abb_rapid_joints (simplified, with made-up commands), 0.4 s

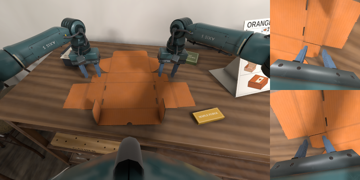R joints 88 27 -94 66 -85 82 -141, 578 -165 46, -1 9 -100, 1 100 9, 50. L joints 78 27 -76 65 -99 91 -145, 584 177 47, 0 -8 -100, 2 100 -8, 50. Torso joints 337. Base. Head -2 47. Camera 109 -3 445, 68 -2 -73, -3 -100 0
T_ROB_R: MoveAbsJ [87.8,27.1,-93.8,65.6,-85.5,82.4,-141.4], v10, fine, tool0;
T_ROB_R: g_MoveTo 49.8;
T_ROB_L: MoveAbsJ [78.4,27.2,-75.6,64.5,-99.2,90.9,-145.2], v10, fine, tool0;
T_ROB_L: g_MoveTo 50.5;
Set_torso [337.3];
Set_base [0.0,0.0,0.0];
Set_head [-2.0,47.1];

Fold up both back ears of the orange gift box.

T_ROB_R: MoveAbsJ [84.4,21.2,-94.3,53.1,-86.6,79.9,-147.9], v150, fine, tool0;
T_ROB_L: MoveAbsJ [77.2,21.2,-77.0,51.7,-100.9,86.6,-151.9], v150, fine, tool0;
Set_base [0.2,0.0,0.0];
